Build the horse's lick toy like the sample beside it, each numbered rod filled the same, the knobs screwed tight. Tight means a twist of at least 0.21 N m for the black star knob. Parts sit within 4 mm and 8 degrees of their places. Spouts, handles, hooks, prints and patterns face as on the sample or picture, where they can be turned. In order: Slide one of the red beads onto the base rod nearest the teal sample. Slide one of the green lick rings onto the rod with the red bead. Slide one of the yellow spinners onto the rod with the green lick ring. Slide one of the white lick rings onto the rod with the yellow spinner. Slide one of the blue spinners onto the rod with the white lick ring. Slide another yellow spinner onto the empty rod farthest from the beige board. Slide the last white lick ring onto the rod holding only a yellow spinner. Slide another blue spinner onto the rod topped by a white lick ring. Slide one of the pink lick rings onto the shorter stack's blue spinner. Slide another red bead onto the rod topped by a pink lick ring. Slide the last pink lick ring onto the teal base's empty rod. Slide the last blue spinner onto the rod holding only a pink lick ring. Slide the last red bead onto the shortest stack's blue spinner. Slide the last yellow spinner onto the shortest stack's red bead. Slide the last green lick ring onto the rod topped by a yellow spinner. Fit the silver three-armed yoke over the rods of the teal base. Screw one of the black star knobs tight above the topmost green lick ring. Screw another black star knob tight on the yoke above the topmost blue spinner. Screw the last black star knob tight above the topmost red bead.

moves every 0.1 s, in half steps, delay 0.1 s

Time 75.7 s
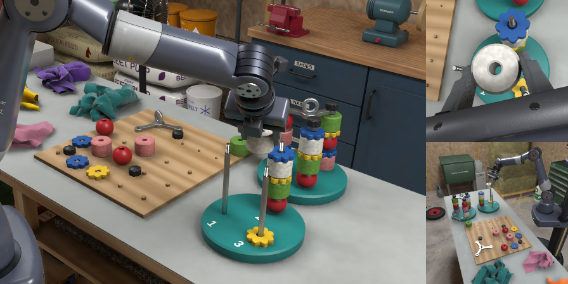C527 R532621491517580558596501471053e442545453

R507500462
R503498484
hold
hold
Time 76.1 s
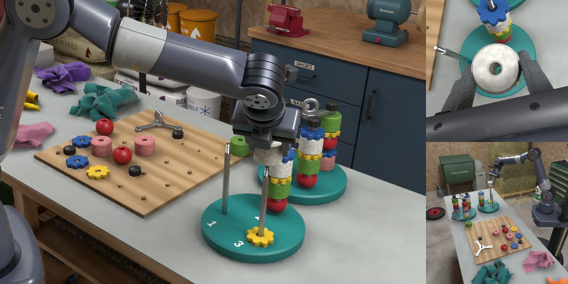C527 R535621481517580557596501471053e444546450

hold
hold
R497500501
R497500503
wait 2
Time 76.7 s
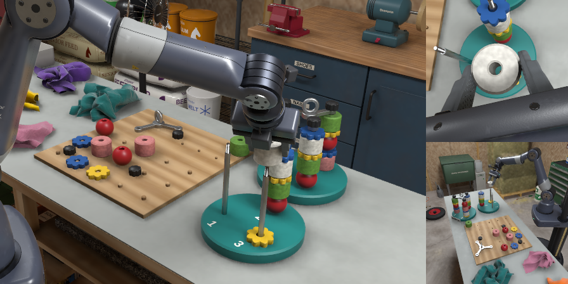C527 R534622482517580557596501471053e444546450

hold
R499510497
R499522497501502498500
R498532499
R498536499
